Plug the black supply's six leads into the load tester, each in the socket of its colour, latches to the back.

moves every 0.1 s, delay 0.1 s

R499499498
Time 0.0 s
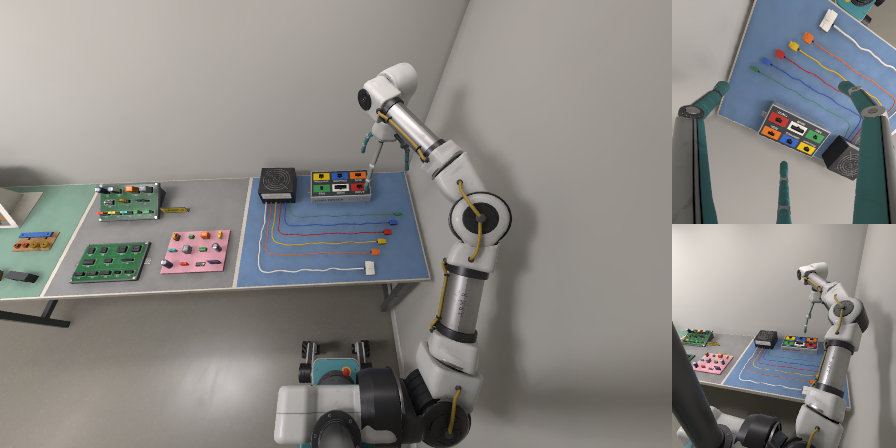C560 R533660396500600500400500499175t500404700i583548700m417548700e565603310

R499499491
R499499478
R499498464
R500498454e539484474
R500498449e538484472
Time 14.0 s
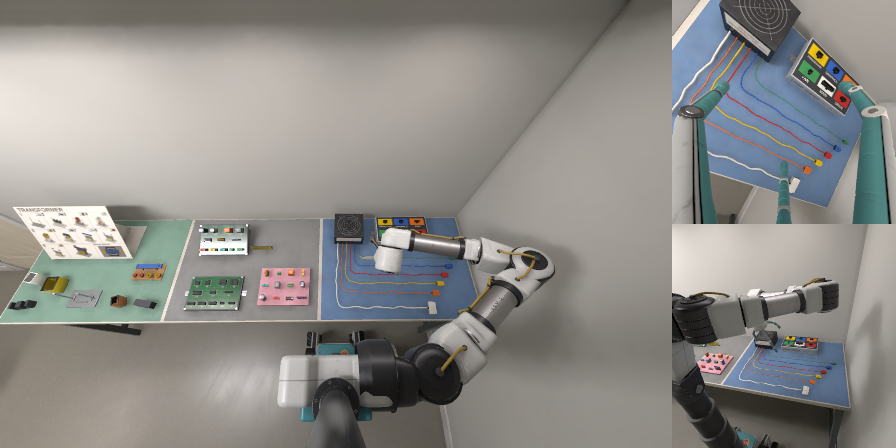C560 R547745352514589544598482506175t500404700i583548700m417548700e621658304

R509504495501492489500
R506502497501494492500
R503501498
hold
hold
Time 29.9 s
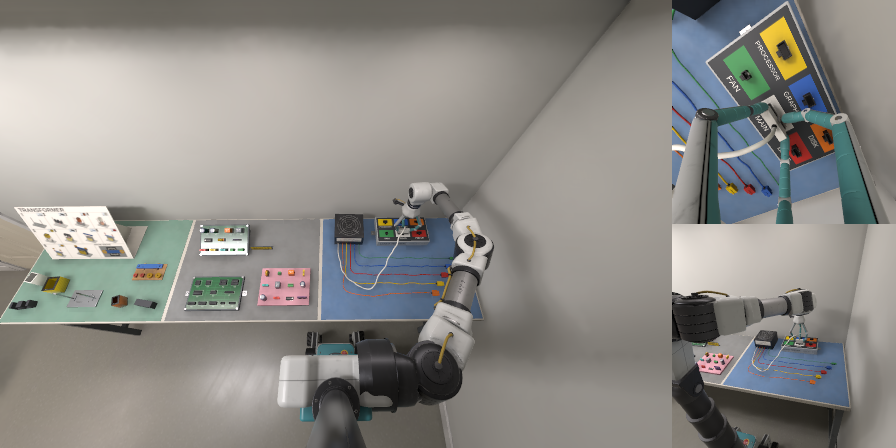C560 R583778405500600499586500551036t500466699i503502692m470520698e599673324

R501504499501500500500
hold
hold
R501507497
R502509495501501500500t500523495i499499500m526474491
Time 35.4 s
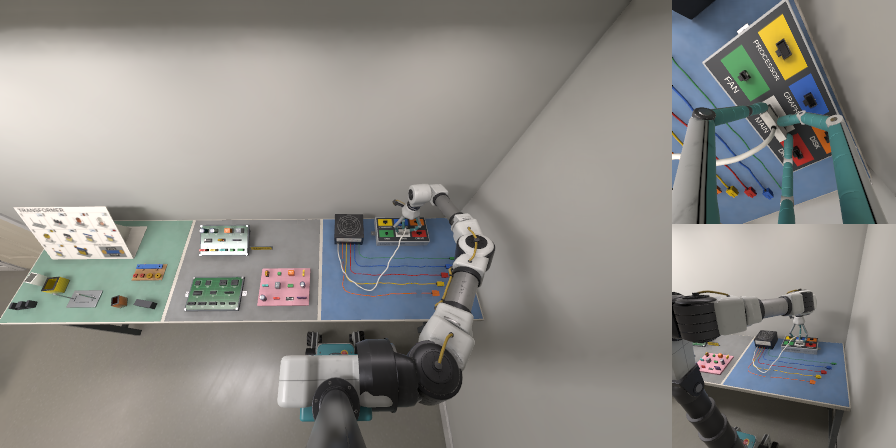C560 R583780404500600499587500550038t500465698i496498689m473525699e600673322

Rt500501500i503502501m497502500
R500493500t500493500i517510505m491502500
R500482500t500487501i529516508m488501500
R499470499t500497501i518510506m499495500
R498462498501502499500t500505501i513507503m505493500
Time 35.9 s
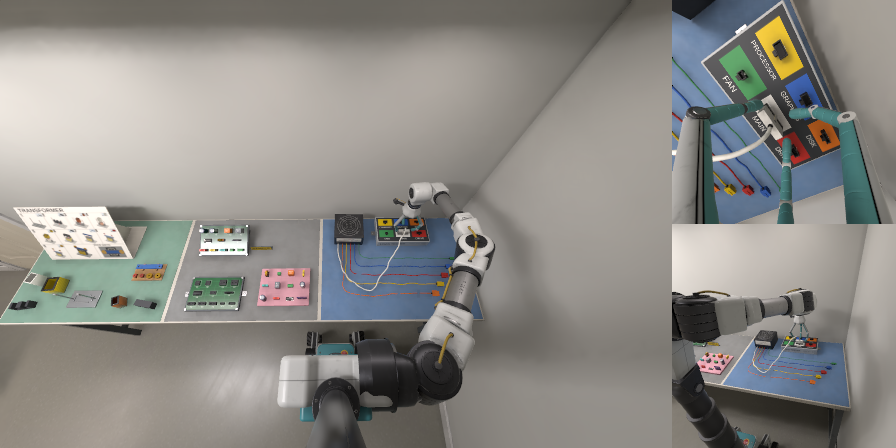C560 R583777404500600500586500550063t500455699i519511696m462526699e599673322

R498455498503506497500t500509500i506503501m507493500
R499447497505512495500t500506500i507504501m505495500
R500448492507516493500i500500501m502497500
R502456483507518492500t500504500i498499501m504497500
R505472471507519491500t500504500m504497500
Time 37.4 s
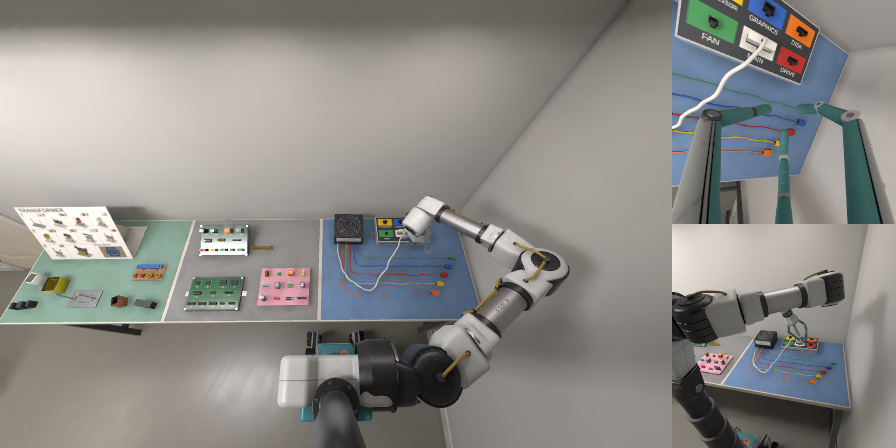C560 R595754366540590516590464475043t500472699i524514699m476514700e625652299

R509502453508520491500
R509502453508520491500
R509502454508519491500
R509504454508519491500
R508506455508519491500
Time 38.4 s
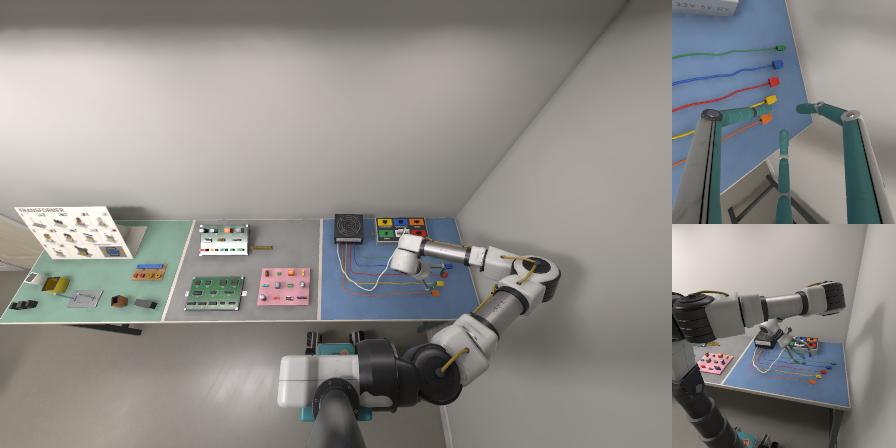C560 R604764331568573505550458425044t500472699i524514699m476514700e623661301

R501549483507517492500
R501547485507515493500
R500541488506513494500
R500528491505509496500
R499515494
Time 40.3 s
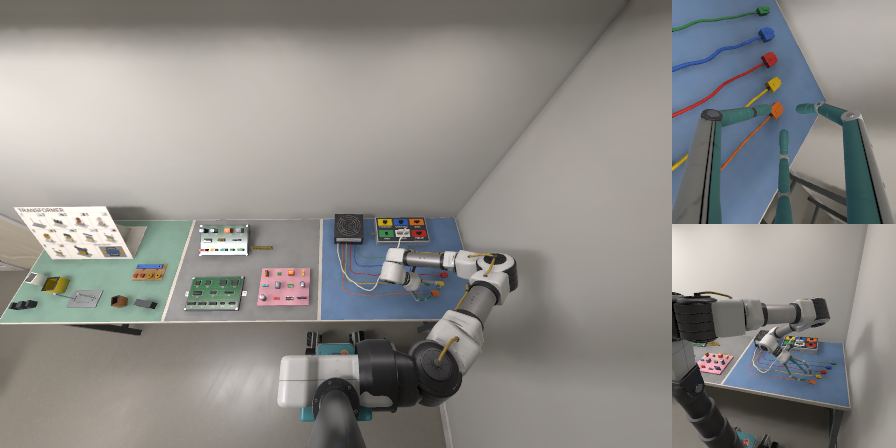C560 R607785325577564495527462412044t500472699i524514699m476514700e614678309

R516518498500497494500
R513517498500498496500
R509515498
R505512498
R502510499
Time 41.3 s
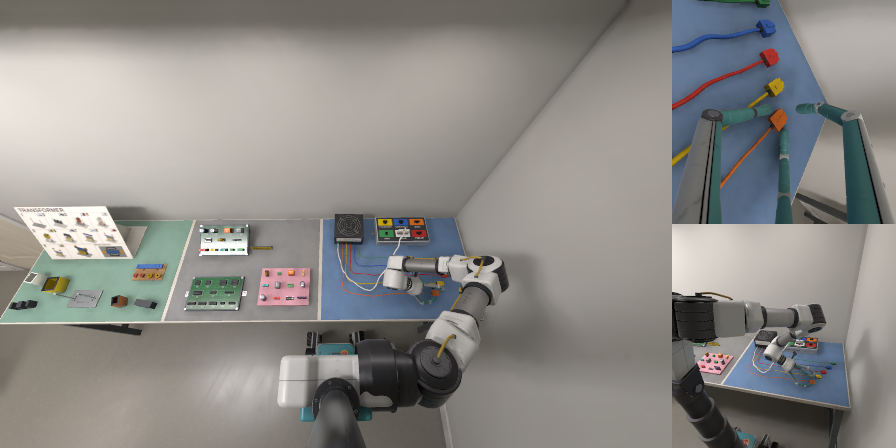C560 R614794325581559498527460412043t500473699i524514699m476514699e611683309

hold
Rt500497501
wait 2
R499501498t500505500i495497500m504497500
Rt500511500i491495500m509494500
R498501497t500512500i490494500m510494500
R498500498t500501500i499499500m501499500
Rt500504497i495497497m508494496
Rt500510495i488493494m515488492
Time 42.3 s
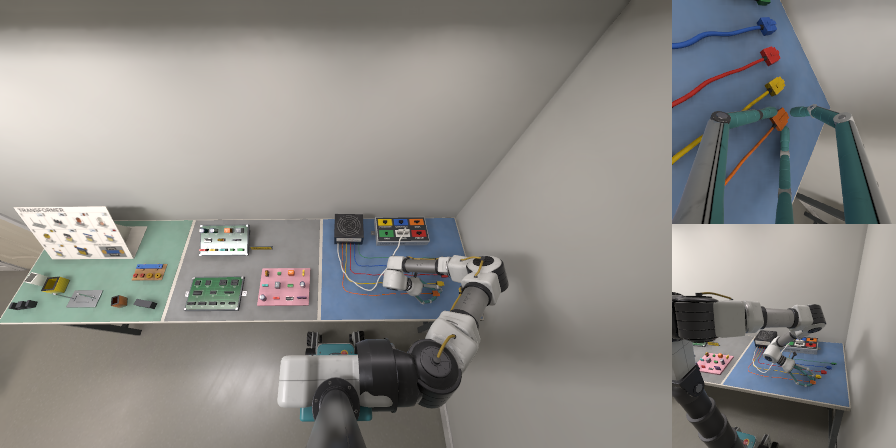C560 R614795324581559498527459413028t500481700i516509699m481513700e611684309

Rt500514495i483490493m519486492
Rm515486493
Rt500516496i493496498m514482494
Ri497499500m511481495
Rm511480494
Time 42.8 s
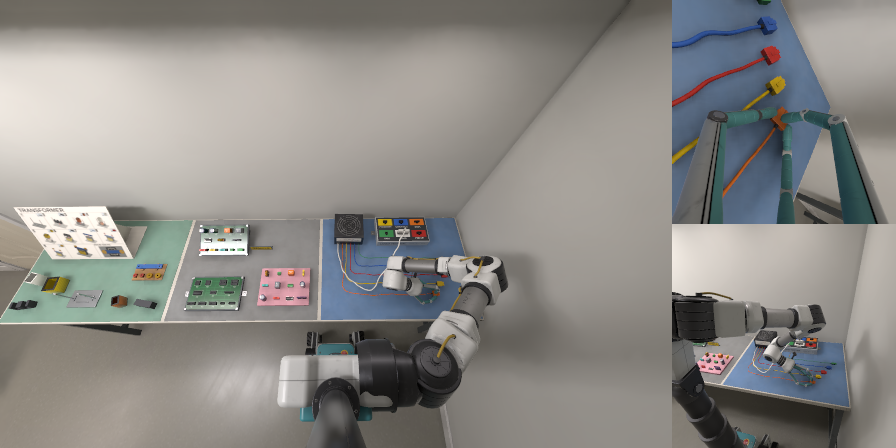C560 R614795324581559498527459413013t500482698i501501693m487514698e611684309

R499498499
R499496499i498498499m512478493
R499492499
R499488499
R499484499
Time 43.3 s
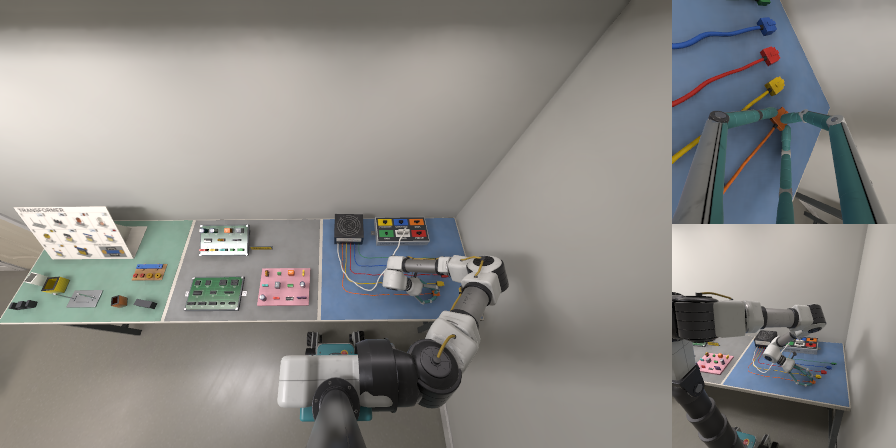C560 R614794324581559498527459413013t500482699i500500693m485512699e612683309

R499480499t500515495i499500499m513478492
R499478499e507486498
R499483499i499499499
Rt500517495i497498499m519487493
hold
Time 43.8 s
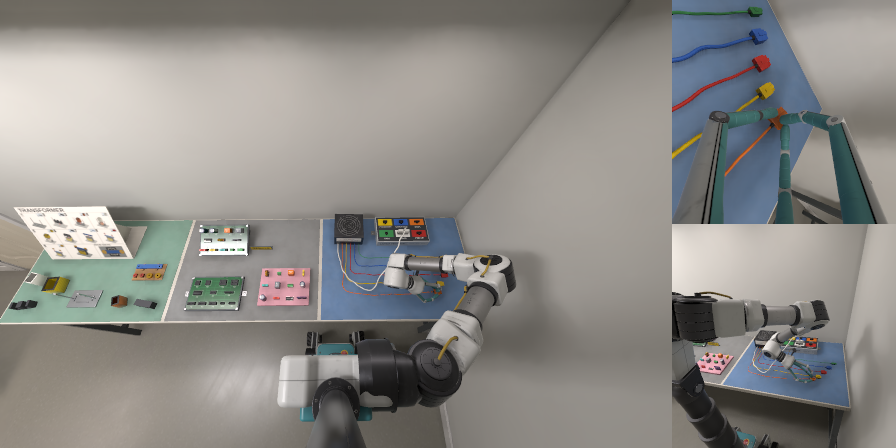C560 R614787324581559498527460413011t500483698i499500692m486510698e614679308

R499498499
hold
hold
hold
Rt500515495i499499500m506486495
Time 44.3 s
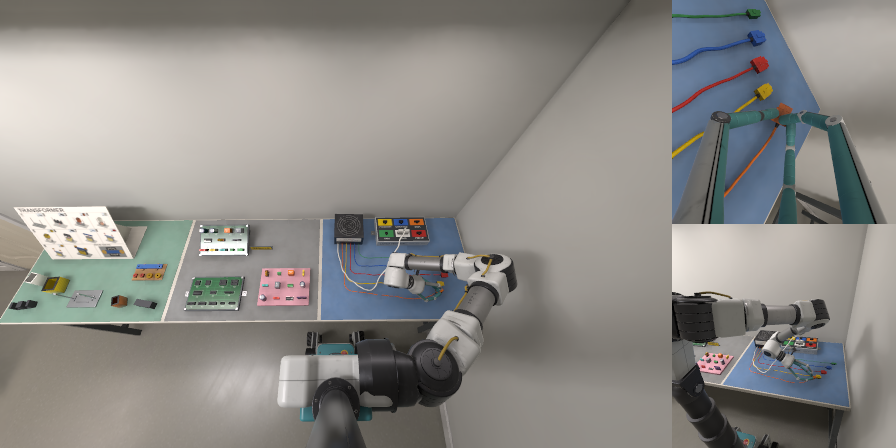C560 R614786324581559498527459413008t500484698i498499692m499513696e614678308

Rt500508497i505503502m500490498
Rt500496500i519511506m485497503
Rt500488501i527515508m475502505
Rt500485502i523514506m479506504
Rm487504502
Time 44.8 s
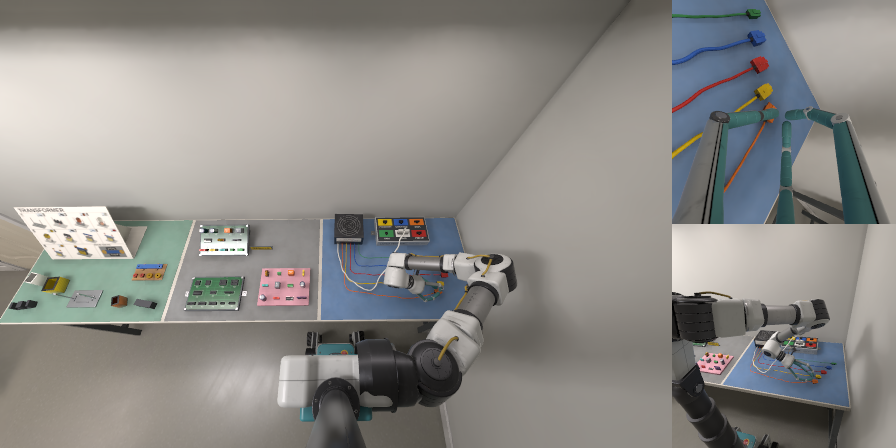C560 R614786324581559498527459413030t500477699i518510699m484512699e614678308

hold
hold
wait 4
R499499498
R501499496500497500500
R503500493500493500500
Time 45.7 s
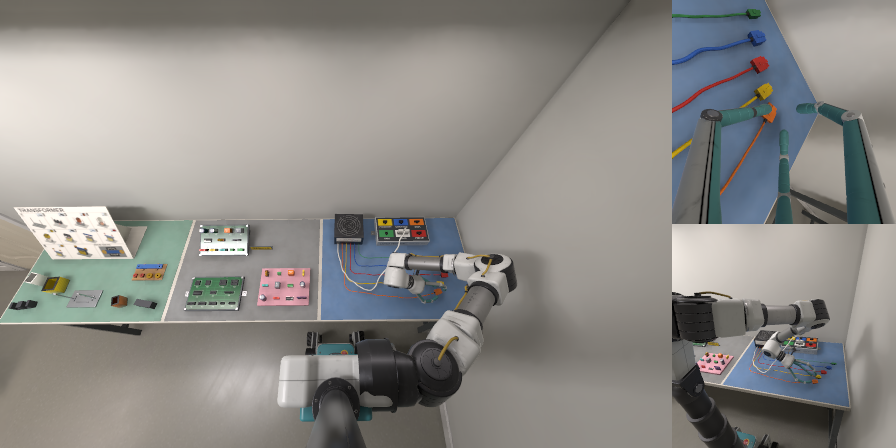C560 R614786324581559498528459413044t500472699i525514699m476514700e614678308

R505501491500489500500
R506502490500487500500
R507502490500487500500
R506502490500487500500
R506502490500487500500
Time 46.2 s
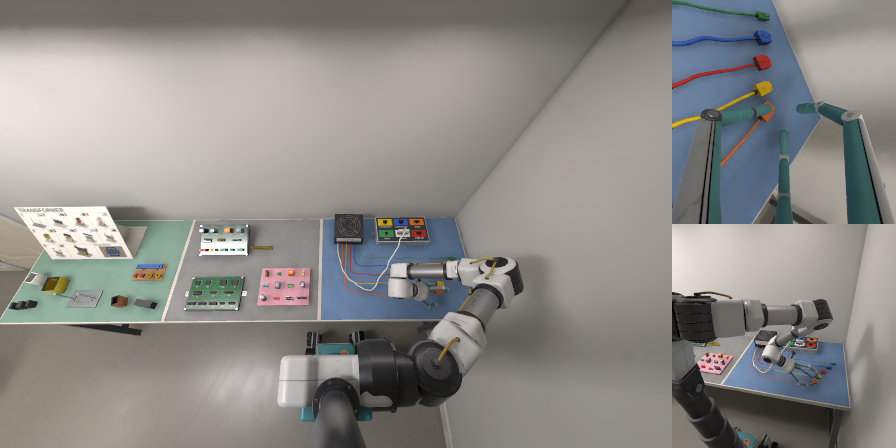C560 R617787321580559512543459419044t500472699i525514699m476514700e617677305

R506502489500487499500
R507504491501488499500
R508507493501489500500
R508510496500493500500
R507512499
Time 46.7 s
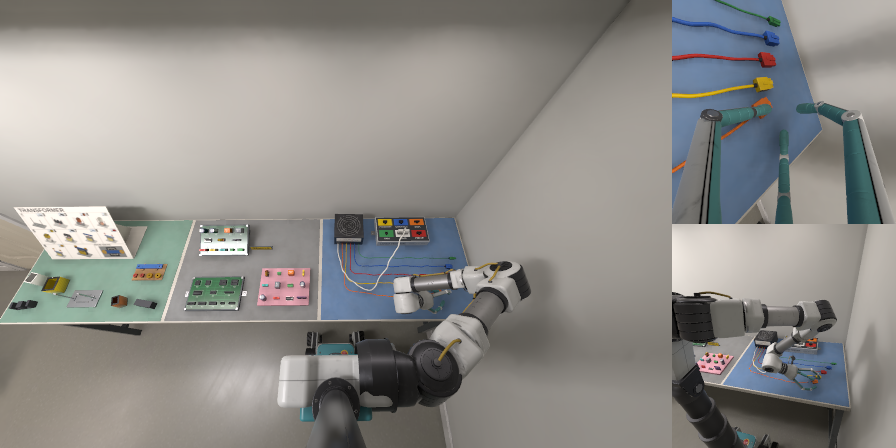C560 R620790319577559526556460427044t500472699i525514699m475514700e620677302

R505512500
R502510501
R501508500
Rt500493502
Rt500490503
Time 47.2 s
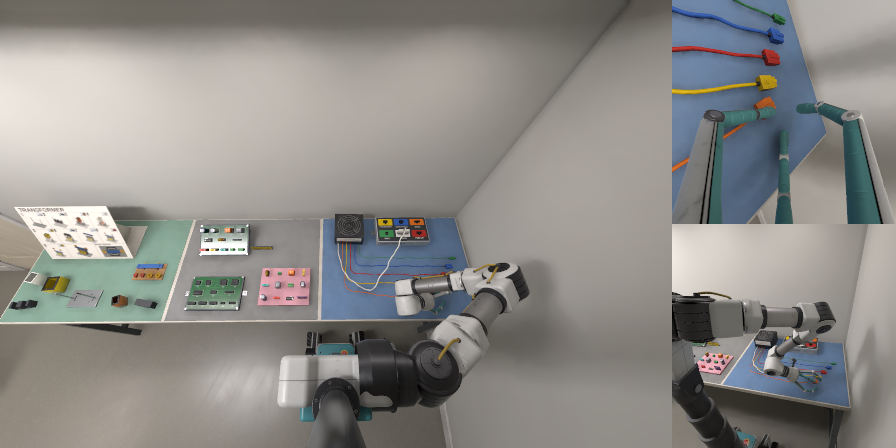C560 R622793320577558527556460427039t500479697i525514699m475514700e620679302

Rt500487504
Rt500486504
Rt500484504
Rt500483504
Rt500481504
Rt500480505
Rt500479505
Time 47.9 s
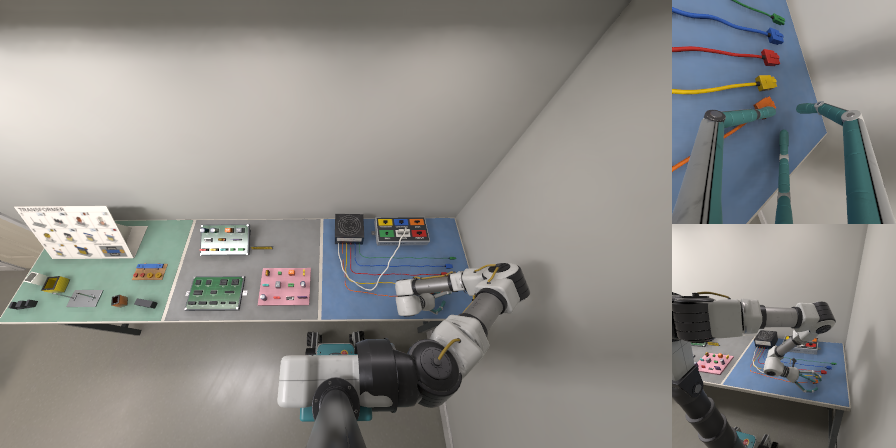C560 R623793321577558527556460427040t500479698i525514699m475514700e621679302

R501500499t500478505
R501491500t500478504
R498485504499501500500t500478503
R491484510499502500500t500482502e498490506
R486490514499504500500
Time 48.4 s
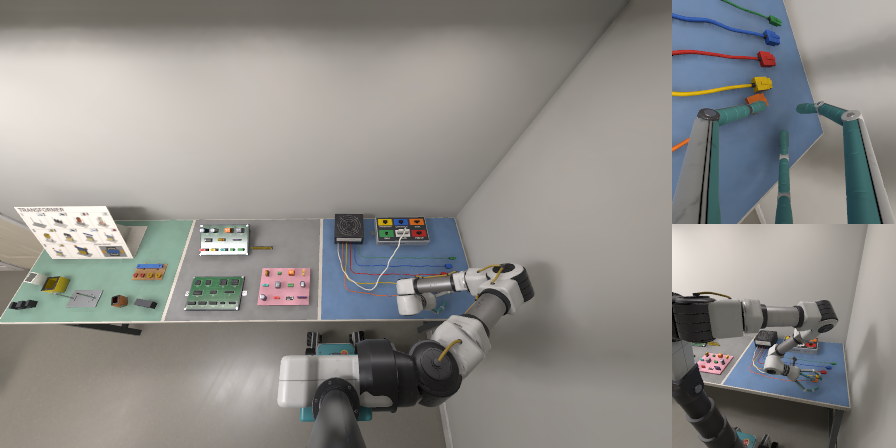C560 R621789321577559526555460427054t500456702i525514699m475514700e621676301

R485499516500504500500t500505499
R490508513500504499500t500514498
R497512508t500515498
R502512503
R503511501t500504499
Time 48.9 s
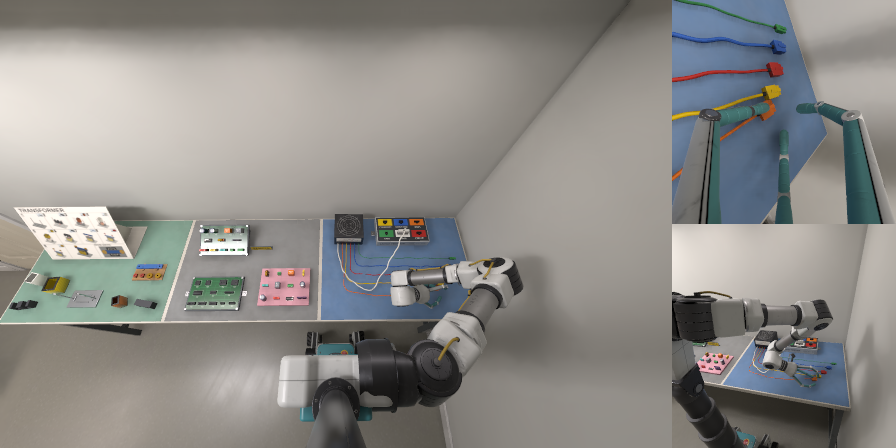C560 R618792325578558522552459425046t500470700i525514699m475514700e616678306

R503509498
hold
Rt500496502
R504506495t500494502
Rt500493503
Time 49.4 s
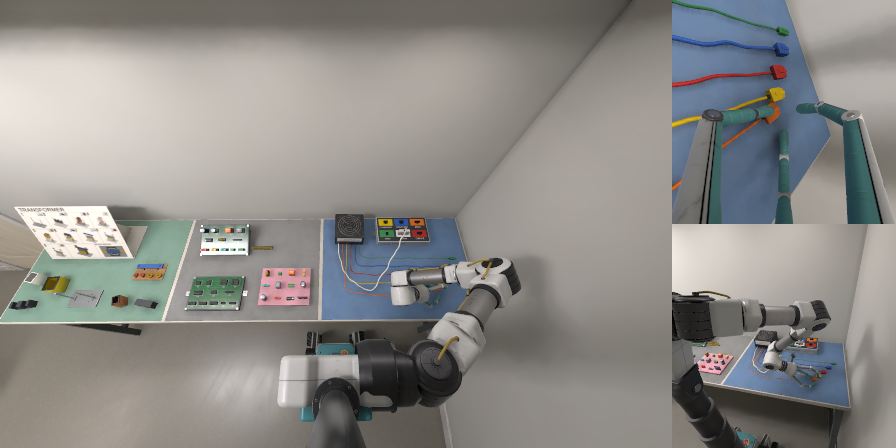C560 R619793327578558524552461424041t500476698i525514699m475514700e617680306

Rt500492503
Rt500491503
Rt500490503
Rt500489503
Rt500489504
R504505495t500488504
R504497496t500487504
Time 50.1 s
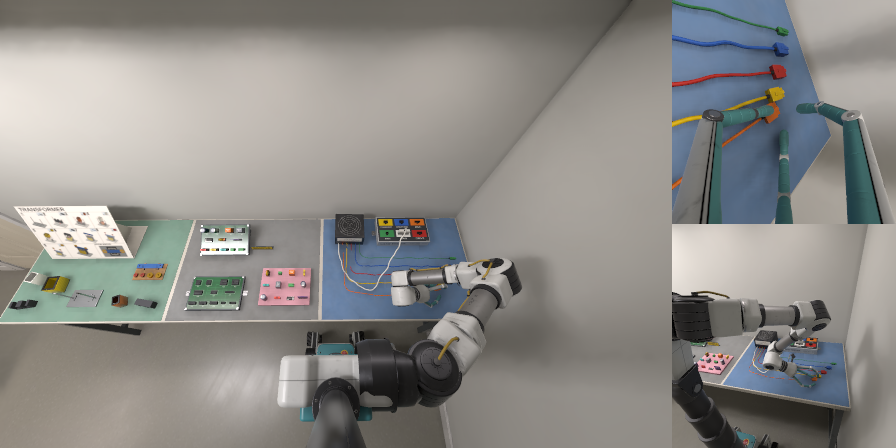C560 R620793327578558524552461424042t500475699i525514699m475514700e618679306

R504489497t500487503
R501485500498503500500t500488502
R496484505499506500500
R489488509499509499500t500504499
R486496511500510499500t500509498
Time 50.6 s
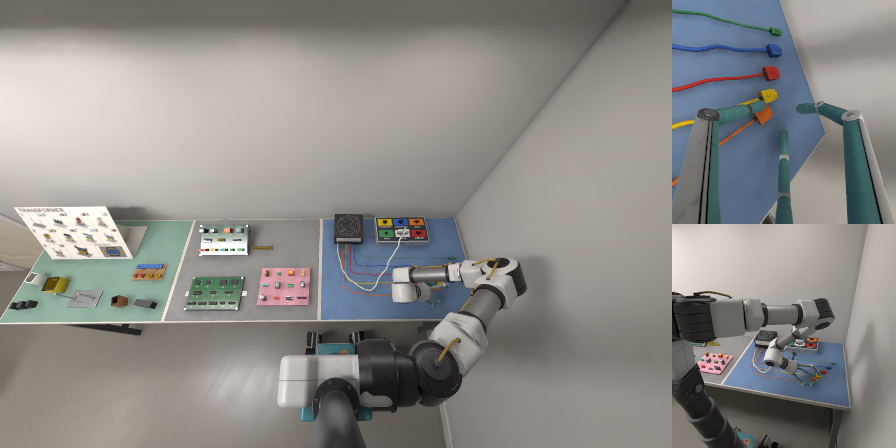C560 R618789327578559520550460423051t500462702i525514699m475514700e617676305

R489504510500510499500
R494509508500508500500t500505499
R500512505
R503512502
R504511500
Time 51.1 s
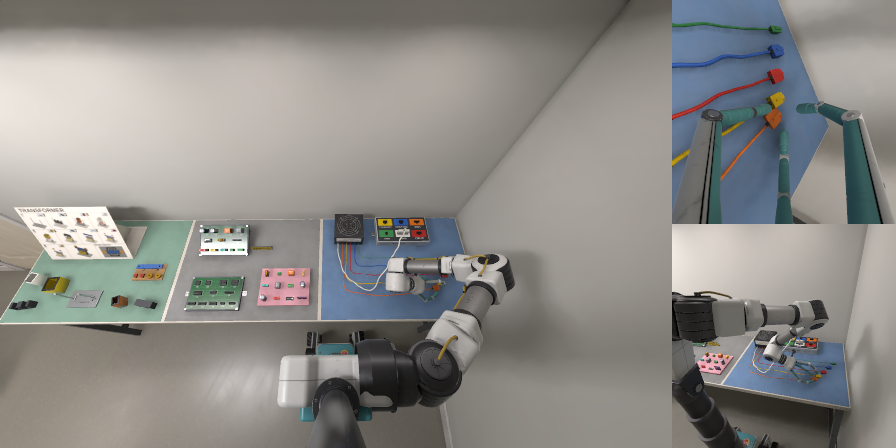C560 R616792330580559510540459418044t500472700i525514699m475514700e613680309

R502509500
hold
R500503499
Rt500497500
Rt500496501
Rt500495501
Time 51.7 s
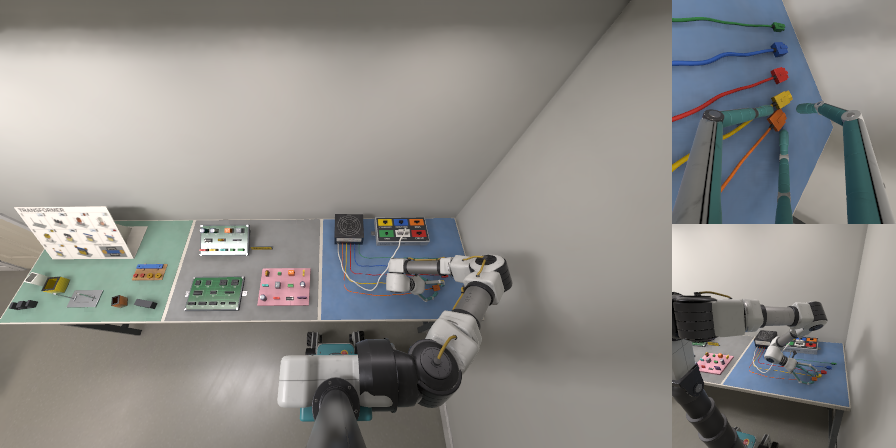C560 R617794331580559511540460417042t500475699i525514699m475514700e613681309

Rt500494501
hold
Rt500494502
Rt500494502
Rt500493502
R500500498
R500497498t500492502
R500496497
R501497495
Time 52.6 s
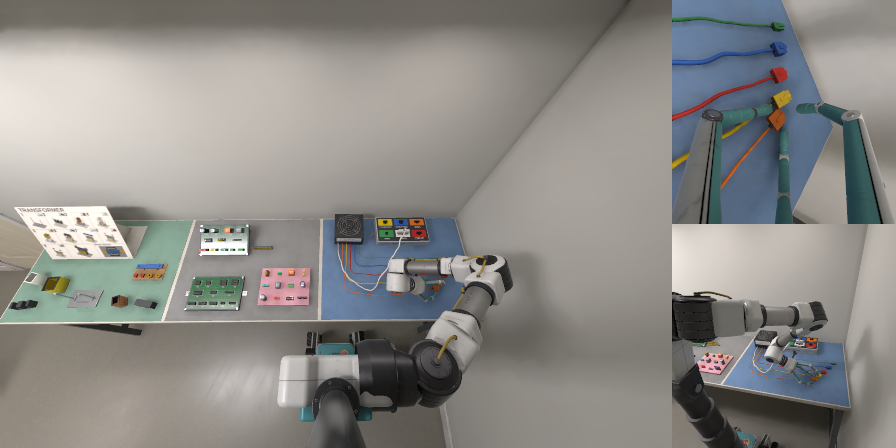C560 R617794330580559511540460418044t500473699i525514699m475514700e613681309

R501499494
R501501494t500496500
R501503495t500498500
R501505495t500499500
R501505495t500501500
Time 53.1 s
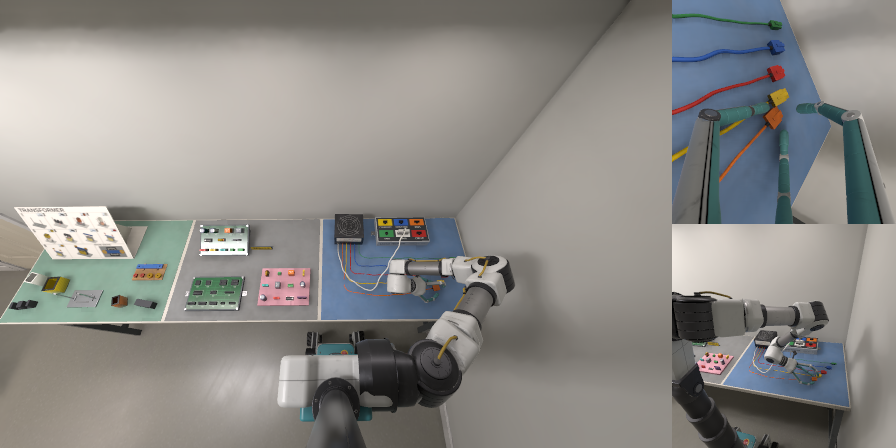C560 R617793329580559511540460417047t500467700i525514699m475514700e614681308

Rt500501500
Rt500501500
Rt500501500
hold
Rt500501501
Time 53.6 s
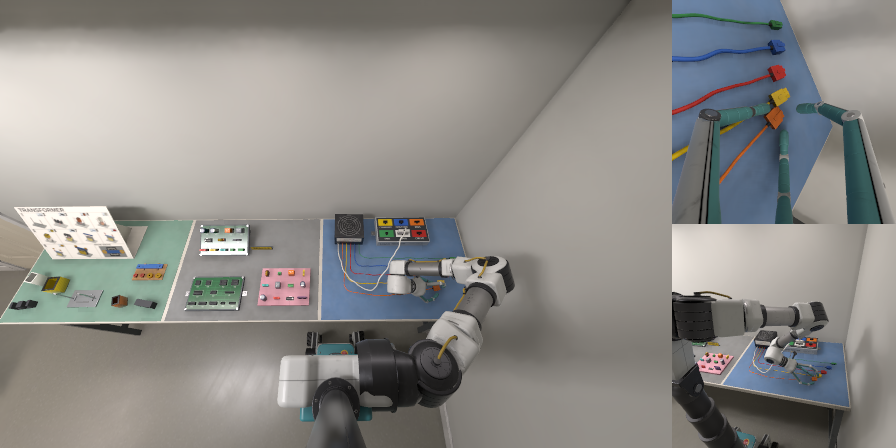C560 R618794329580559511540461417046t500470699i525514699m475514700e614681308

Rt500501501
hold
hold
hold
R500501496t500503500i498499500m503498500
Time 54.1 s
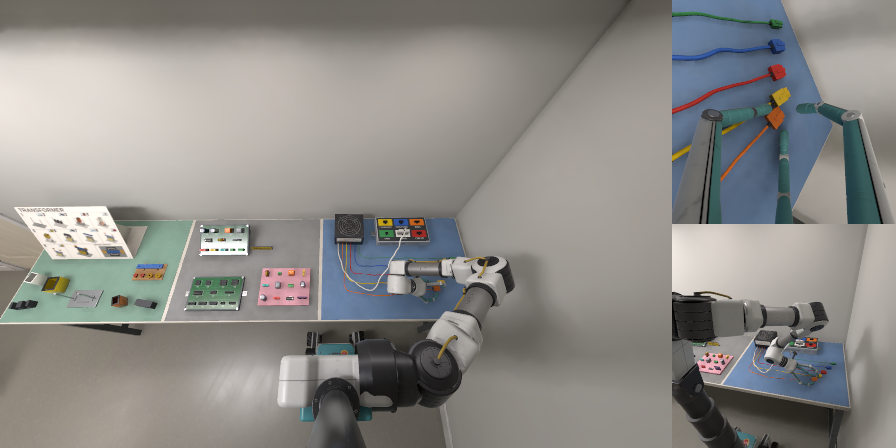C560 R618794329580559511540461417044t500472700i525514699m475514700e614681308

R500500496t500503499i496498499m504498499
Rt500507498i491495497m510494497
R499500495t500501500i499500500m501499500
R499500495t500503500i497498500m504498500
R498500494t500497502i503502502m496502502
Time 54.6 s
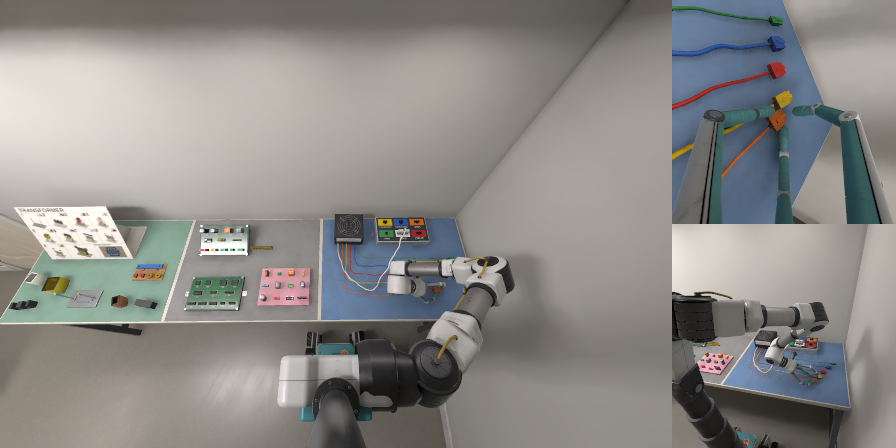C560 R617794328580559510540460418031t500477698i518511698m482510698e614681308

R499501495
R499501496
Rt500497501m499501500
hold
hold
Rt500497500
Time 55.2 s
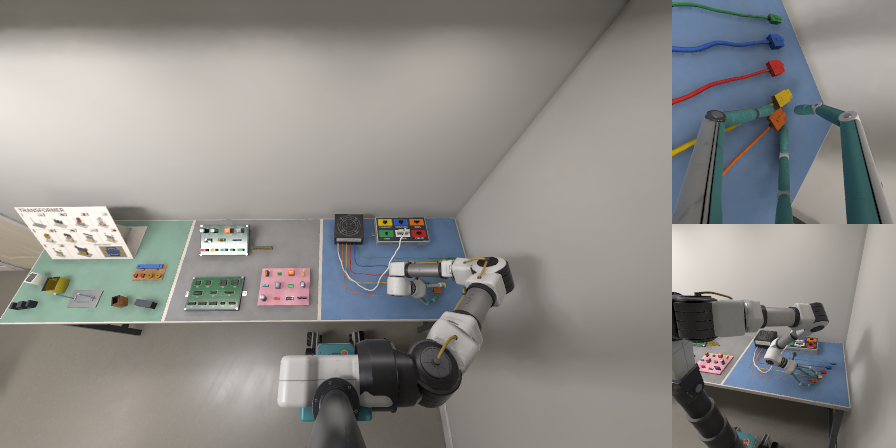C560 R617794327580558511540460417037t500475699i521512700m479513700e613682308

hold
Rt500496500
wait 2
R499499498
R499498499t500496501
R499498499499500500500
R499498499t500497501
R499499497
R499499496t500498501
R499500496
